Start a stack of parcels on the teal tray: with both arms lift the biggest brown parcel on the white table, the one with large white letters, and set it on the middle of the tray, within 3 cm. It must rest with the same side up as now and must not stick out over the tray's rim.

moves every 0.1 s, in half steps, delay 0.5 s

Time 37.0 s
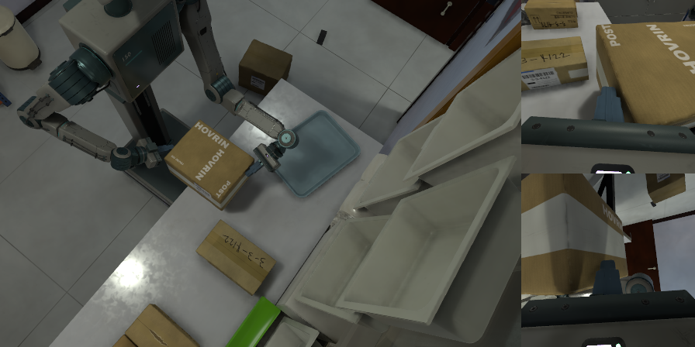C570 R442857403574549546447499585000e322825419 L518856375429547447441501581000e487836462

R601488474498480493500 L572494538499484504500
R605490473498480493500 L575496541499484504500
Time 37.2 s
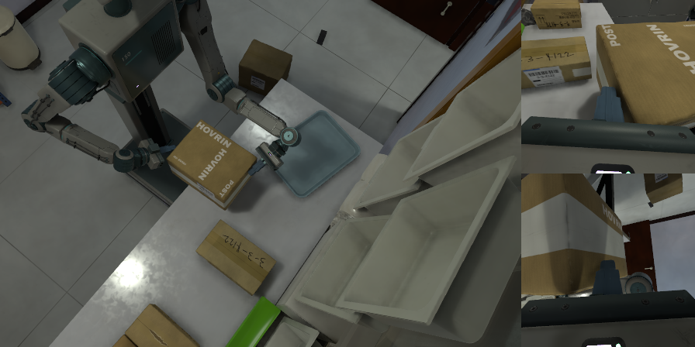C570 R445857402572549549444499583000e327830416 L522856377431547445438501579000e490836464

R610490472500480494500 L578496544501482504500
R611490475500480494500 L578496546501482504500
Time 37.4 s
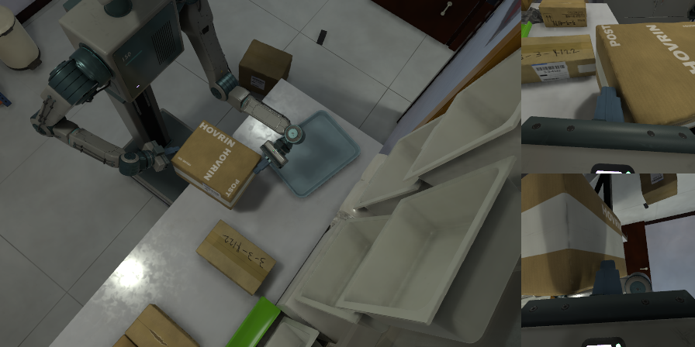C570 R450857400568550553439499579000e335835414 L527856378433547442435501576000e494836467

R613488476500482494500 L576494545499482502500
R612488477500484494500 L573494547499480502500
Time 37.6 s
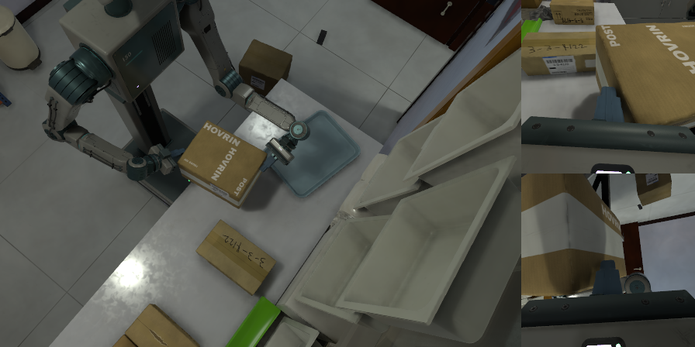C570 R456856398565549558434498575000e345840411 L535856381437547439431501572000e498835470

R614488480499486496500 L573494549499480502500
R616488481499486496500 L570496550499478504500
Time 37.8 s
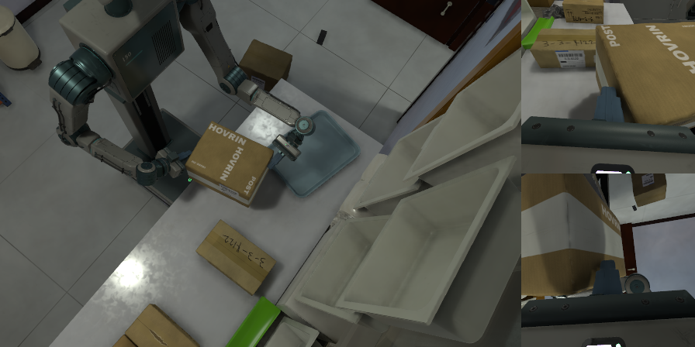C570 R463857396560549563428499570000e357845409 L543856385441547434426501568000e503834474

R617488483500486494500 L569496552499478504500
R619486484500488494500 L567496553499478504500
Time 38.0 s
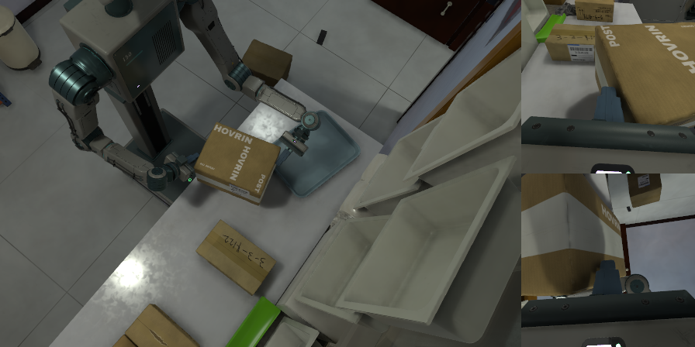C570 R469857394557549566425498566000e363846407 L549856387444547432423501564000e505834476

R619488488500490494500 L565494553499478504500
R619486490500492494500 L562494554499478504500
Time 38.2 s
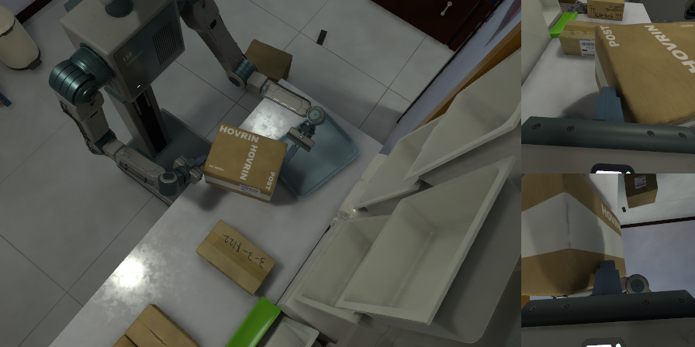C570 R479857392551549571420498559000e380849404 L559856392451547427417501556000e510832483

R619488494500494494500 L560494555499476504500
R619488496502496494500 L557494556499476504500
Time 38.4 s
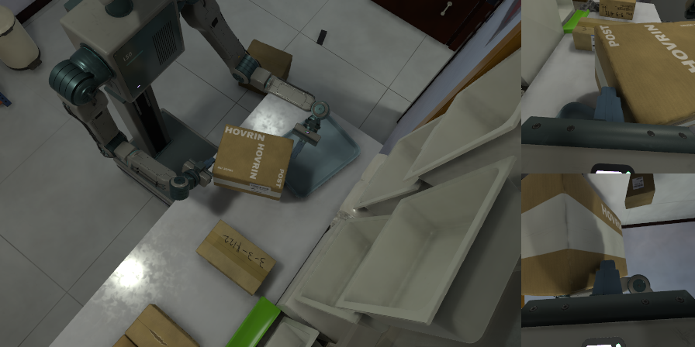C570 R487857390547549573416498555000e392849401 L567856397457547423413501550000e513831487

R620488499502498494500 L555496558499476504500
R620488501 L551494556499476504500
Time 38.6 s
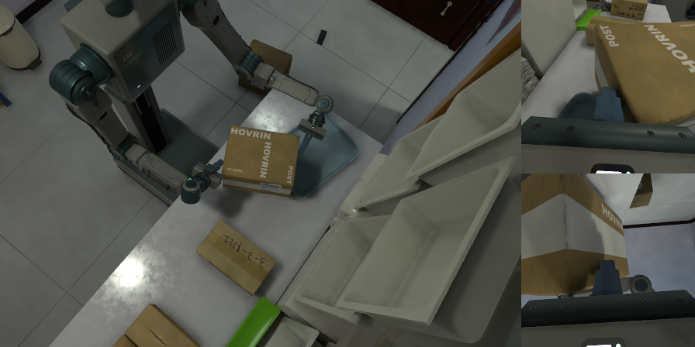C570 R495857388543549576414498551000e402848399 L574856402463547420410501543000e516830492

R618488505 L549494558497476501500
R619488509 L547494557497474501500
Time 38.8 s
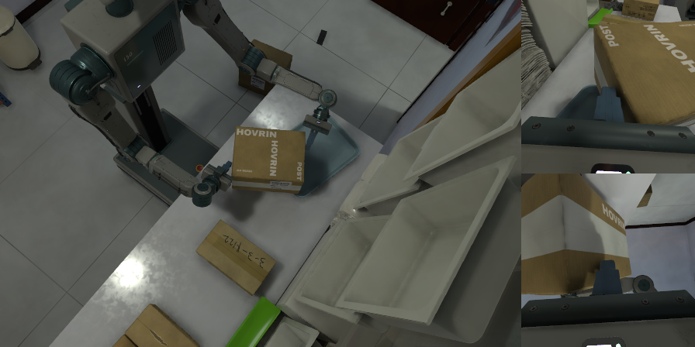C570 R503857387541549577412498548000e411846397 L581856407469547417407501535000e518829496

R620488513 L544494558497474501500
R618488517502506494500 L542494560497474503500
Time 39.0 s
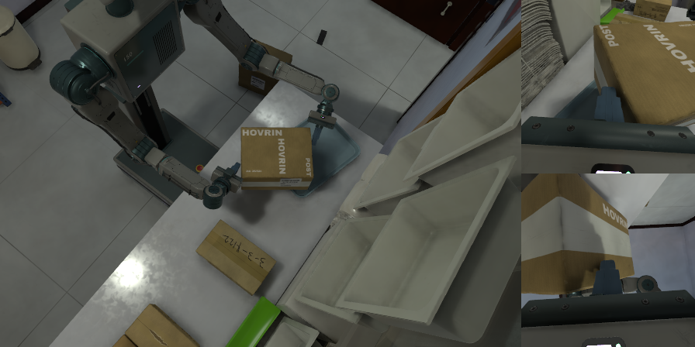C570 R510857386539549578411498546000e415844396 L586856411475547415404501529000e518829498

R619488522502508494500 L537492560497474503500
R618488524502512494500 L535492560497472503500
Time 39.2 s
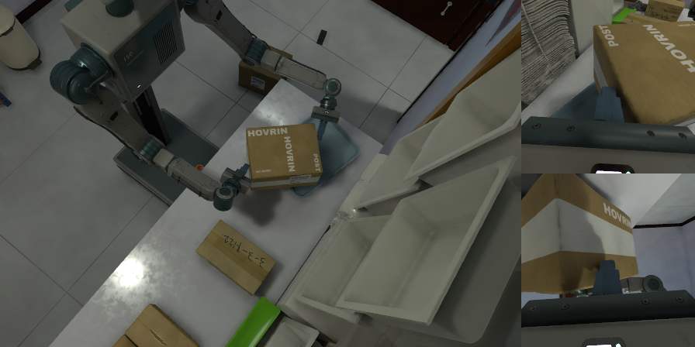C570 R521857385538549578411498545000e427840393 L594856418483547413402500519000e520827505

R613488528502514494500 L529494560497474501500
R607488533502514494500 L526492555497474501500
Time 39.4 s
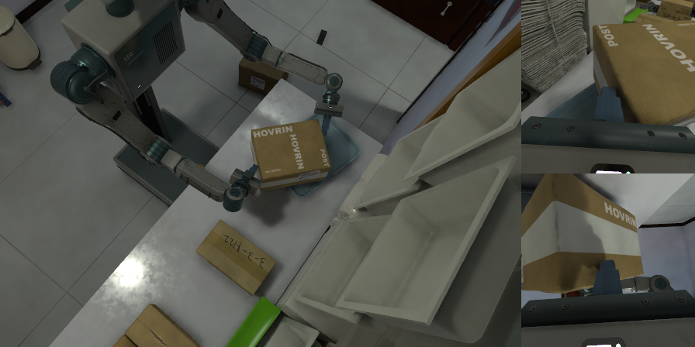C570 R529857385538549578411498545000e434836391 L599856424491547412401501511000e520827510

R598488534502514494500 L519492550497478501500
R588488535502514494500 L516492543497480501500
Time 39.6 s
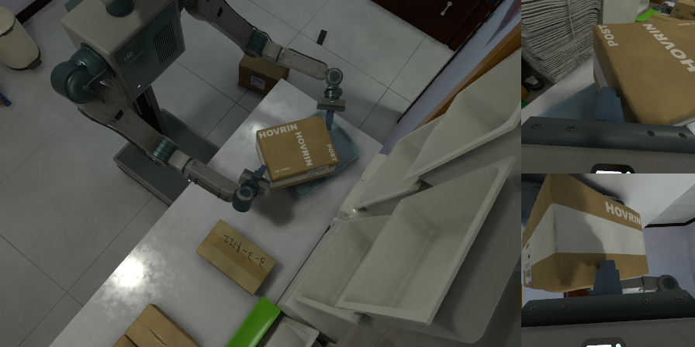C570 R538858385539549578411498546000e440832389 L604856430499547412400501502000e520826515

R575488535502512494500 L510494535497484501500
R565490534504512495500 L506494527497486501500
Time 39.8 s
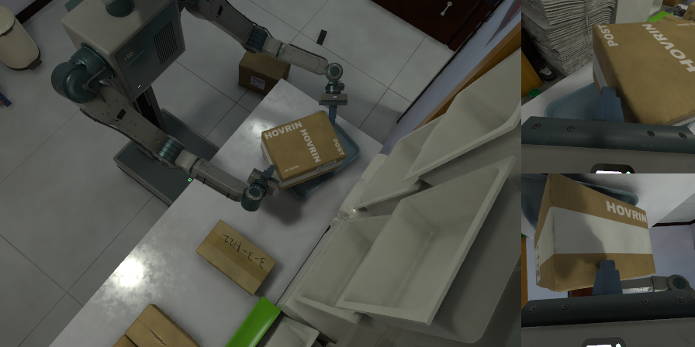C570 R547858385541550576412498548000e446828388 L608857437507547412400500492000e519826520

R551494531503508497500 L501498517496490501500
R539498529503506497500 L496502507496494501500
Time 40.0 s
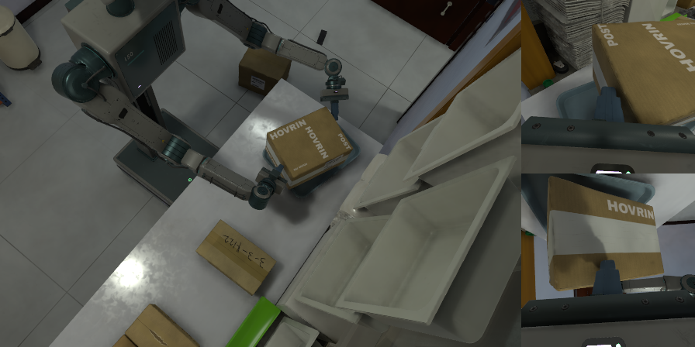C570 R553858386544550575414499551000e448826388 L611857441512547413401501486000e519825523

R523498526
hold
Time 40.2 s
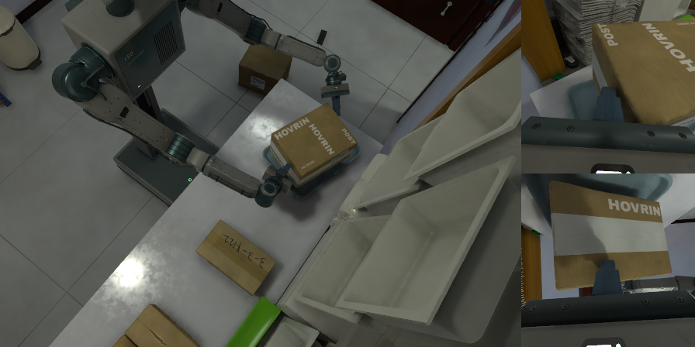C570 R560858387547550573416499554000e453822387 L614857446519547414402501479000e518825527

L488490484497502501500
hold
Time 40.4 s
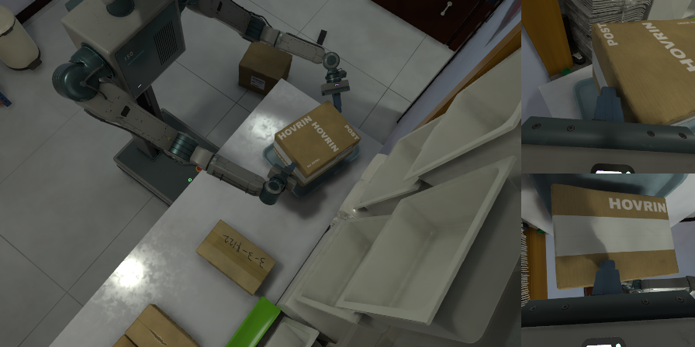C570 R566859389550550571419499558000e457819387 L616858451524548415404501473000e517824531

hold
hold
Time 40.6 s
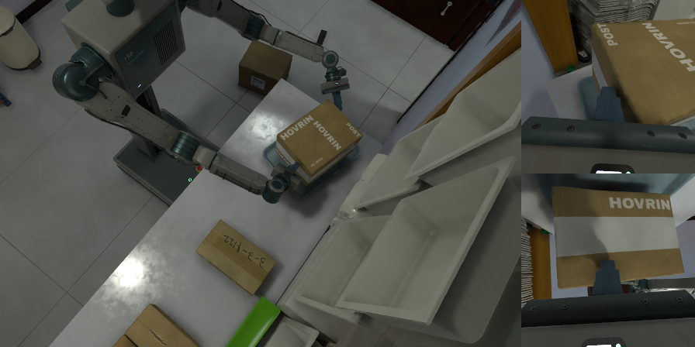C570 R569859389551550570420499559000e458818387 L616858453526547416405501470000e516824531

R504500520 L485504482
R503516518 L483518480
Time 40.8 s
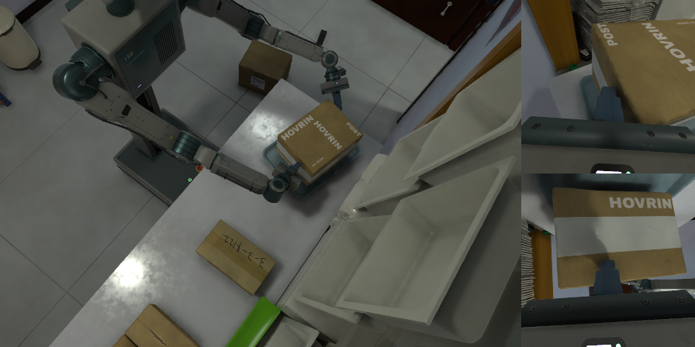C570 R570860390552550569420499560000e458817387 L617859453527547416405501469000e516825532

R501530517 L481532479
R501532517 L484534478
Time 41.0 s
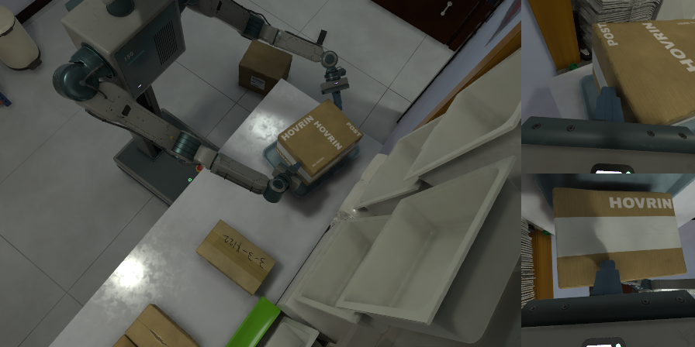C570 R570860390552550569420499560000e458817387 L617859453528548417405501469000e516825532

R502528520 L486530479
R502520520 L485522481
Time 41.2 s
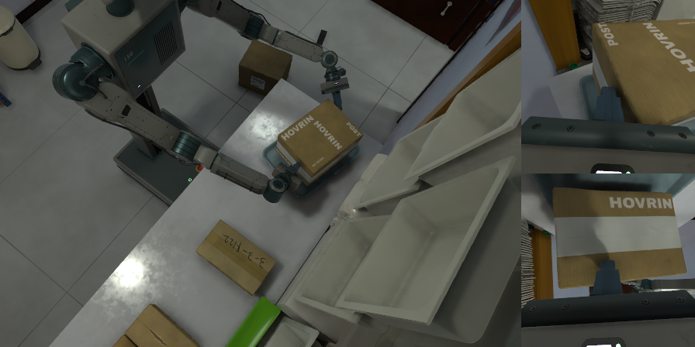C570 R570860390552550569420499560000e458817387 L617859453528548417405501468000e516825532

R503512522 L487514481
R501508521 L487510483
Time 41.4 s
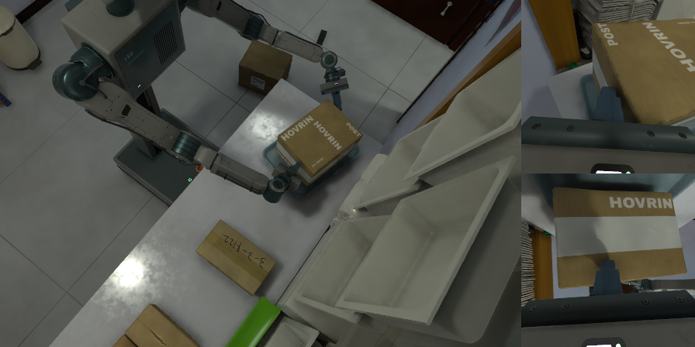C570 R570862389552550569420499560000e458817387 L616861453528548417405501469000e516825531

R495504515 L492504487
R489504509 L498500493
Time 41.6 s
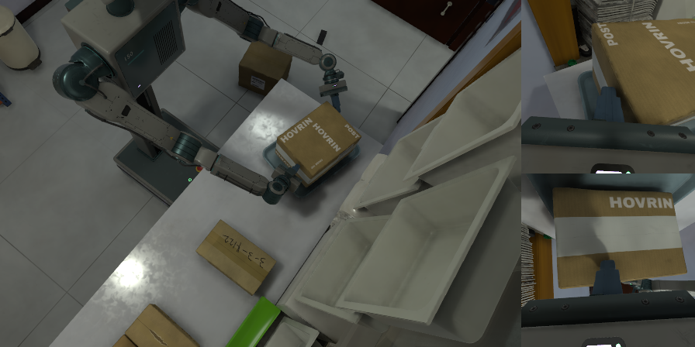C570 R569867389552550569420499560000e459816385 L616866453528548417405501469000e515826529

R482502498 L504496499
R476498490 L510492509
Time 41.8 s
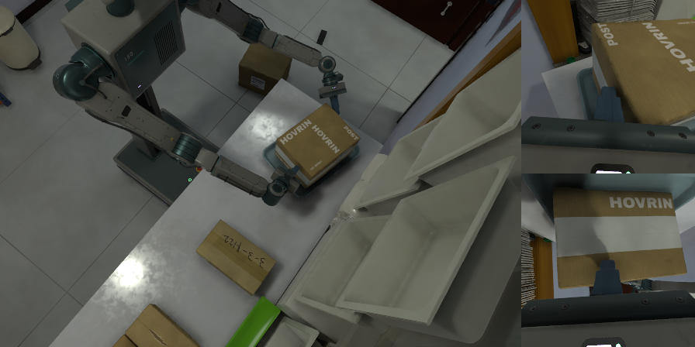C570 R569869389552550569420499560000e460815384 L616869453528548417405500469000e515827528

R474484477 L512484521
R470470469 L511470531
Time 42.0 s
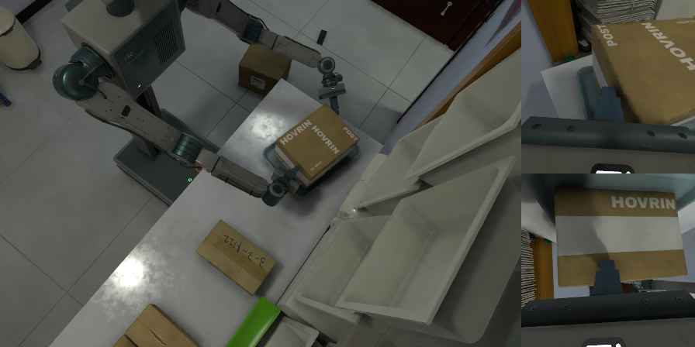C570 R570870389553549569420500560000e460814383 L616870453528548417405501468000e515827527

R468456469 L504458539
R465448466 L501448542
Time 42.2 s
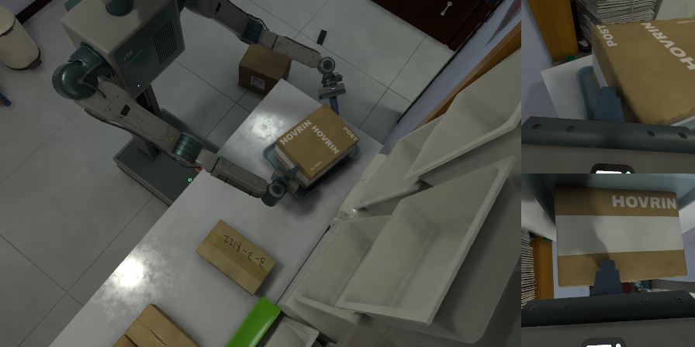C570 R569870389553548570420500560000e460814383 L616870453527547416405500469000e516826527

R463446465 L499446542
R465452466 L500450538
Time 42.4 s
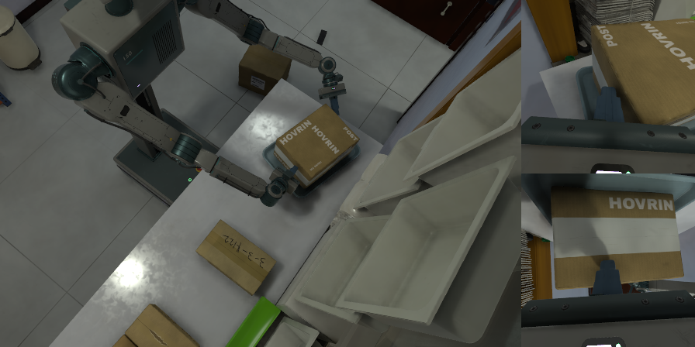C570 R568870389552548570420500560000e459815383 L616870453526547416405500470000e517826526

R476466477 L498464525
hold
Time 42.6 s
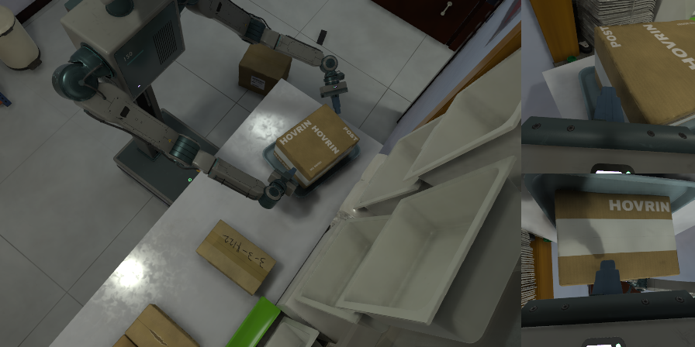C570 R565868386552548570420500560000e455819384 L618868456526547415405500470000e518824529

R495492496 L498490506
hold
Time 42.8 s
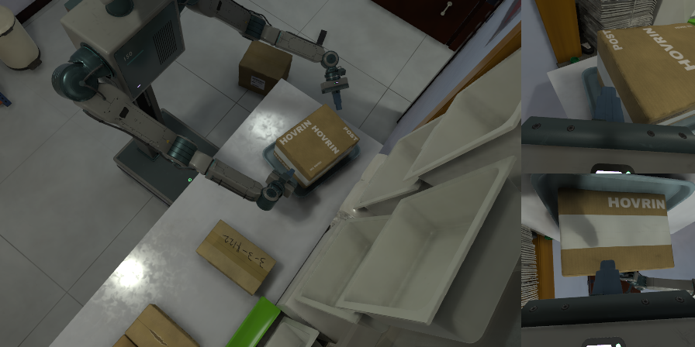C570 R563865384552548570420500560000e454820384 L618865459526547415405500470000e518824531

L497496501
hold
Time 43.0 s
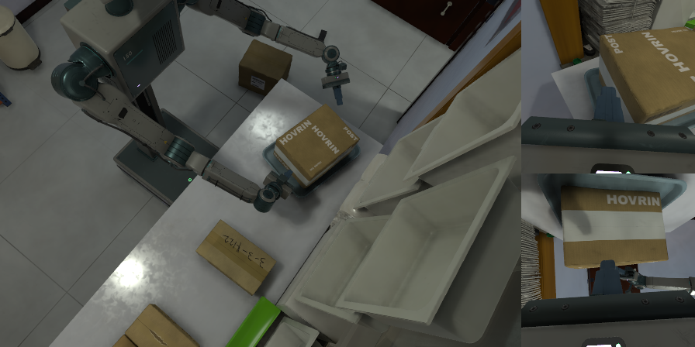C570 R560860380552549570420500560000e451823383 L618860463526547415405500470000e518821536

hold
hold
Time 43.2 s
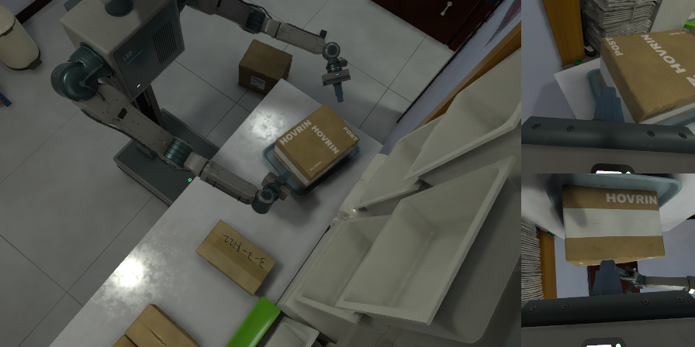C570 R559859379552548570420500560000e451823383 L618859464526547415404500470000e518821537

R494494498 L494494498
hold
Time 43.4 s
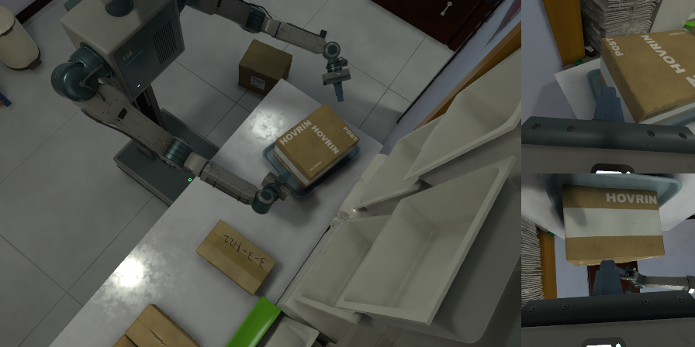C570 R559859379552548570420500560000e451823383 L619859464526547415404500470000e518821537

L494494498
R496496499
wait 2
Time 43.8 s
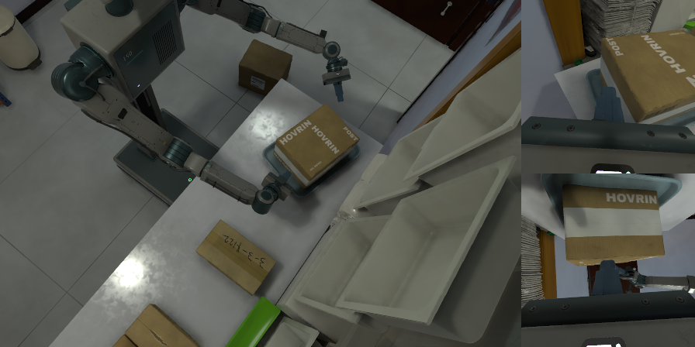C570 R559859379552548571420500559000e451823383 L618858464526547415404500470000e518821537

R488480486 L498478512
R478460470501498498510 L499458529
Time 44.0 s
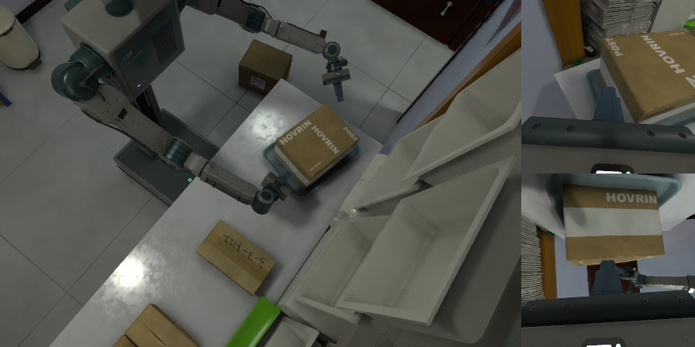C570 R559859379552548570420500559000e451823383 L618858464526547415404500470000e518821538

R465434451501498498506 L500434551501500498500
R458418442501498498540 L498418565501498498540
R453408438501500498540 L494410572501498498540
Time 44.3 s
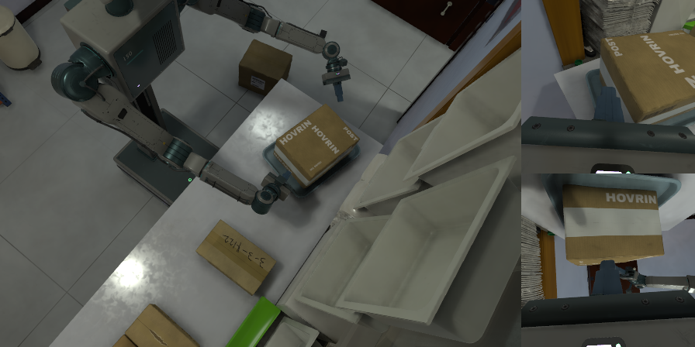C570 R559859379552548571420500559000e451823383 L618858464526547415405500470000e518821538

R451410442499500497540 L490410570500500500540
R457422452500500500540 L487422559499500502540
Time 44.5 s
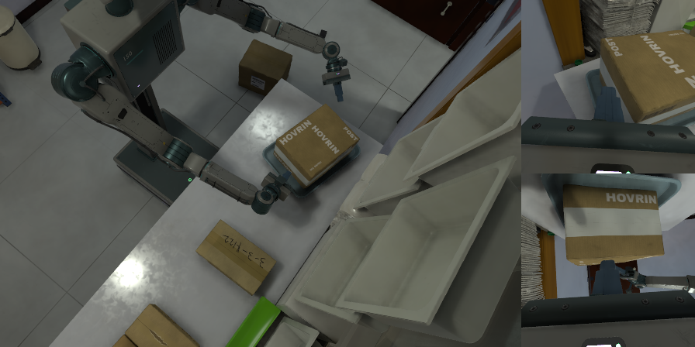C570 R559858379552548571420500559000e450823383 L618858464526547415405500470000e517821538

R464438463499498502540 L488436544497500501540
R476460477501498503527 L489460526498500499536
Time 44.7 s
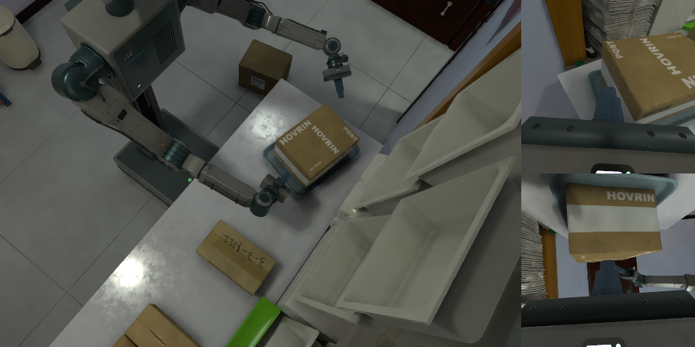C570 R556852374552548571419500559001e448824380 L619852469526547416405500470000e518816546

L494478513
hold
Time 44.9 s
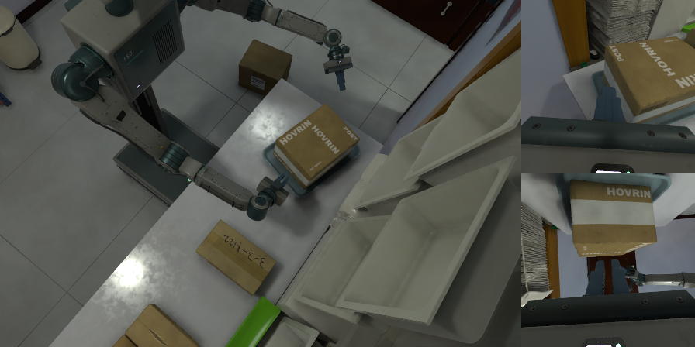C570 R552845369552548571419500559006e446825377 L618845475527547416405501469000e517811553

hold
hold
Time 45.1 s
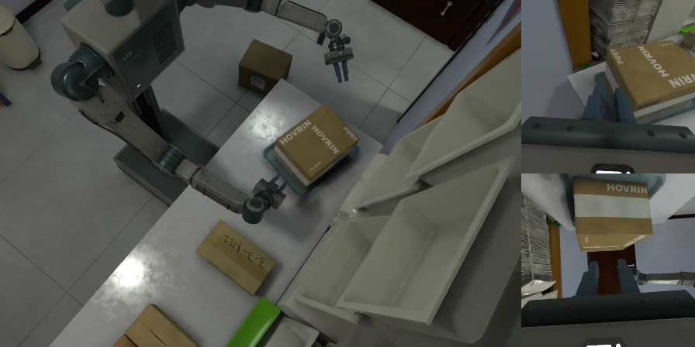C570 R549840366552548571419501559039e445825376 L618840479527547416405500470029e517808556

hold
hold
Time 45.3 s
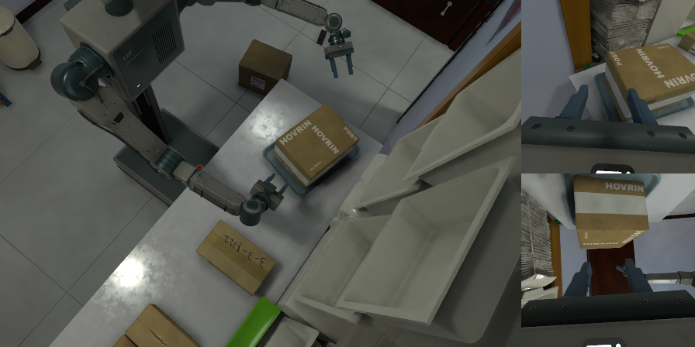C570 R547836363551548571419500559049e444825373 L617835482527546416405500469065e517804561

hold
hold
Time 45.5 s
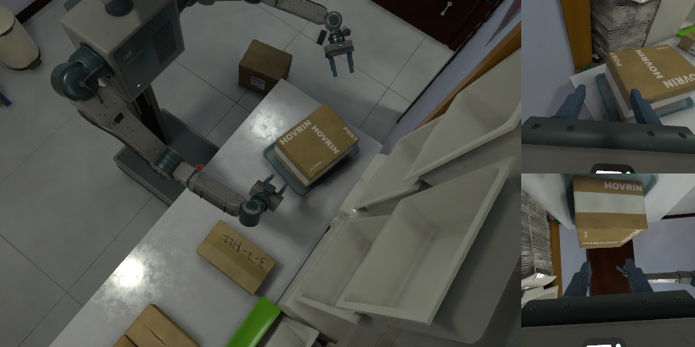C570 R547835363551548571419500558066e444825373 L617835483527546416405500469065e517804561

hold
hold
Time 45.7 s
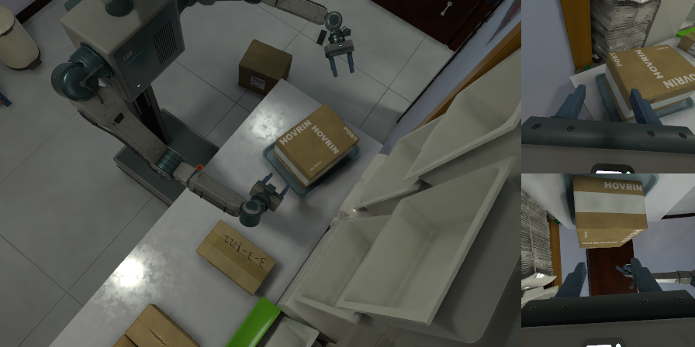C570 R547835363551548571419500558066e444825373 L617835483527546415405500469065e517804561

hold
hold
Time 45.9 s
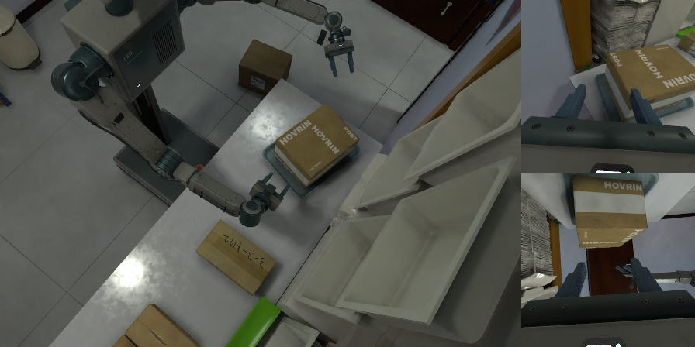C570 R547835363551548571419500558066e444825373 L617835483527546415405500469065e517804561

hold
hold
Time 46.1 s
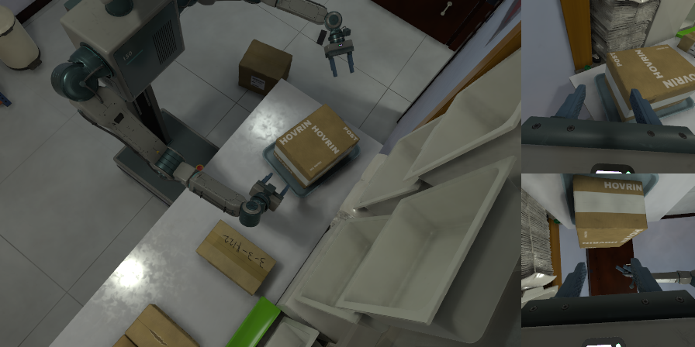C570 R547835363551548571419500558066e444825373 L617835483527546415405500470065e517804561

hold
hold
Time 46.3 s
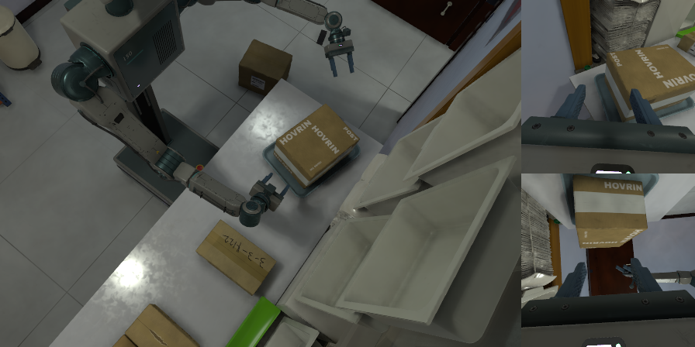C570 R547835363551548571419500558066e444825373 L617835483527546415405500470065e517804561

done
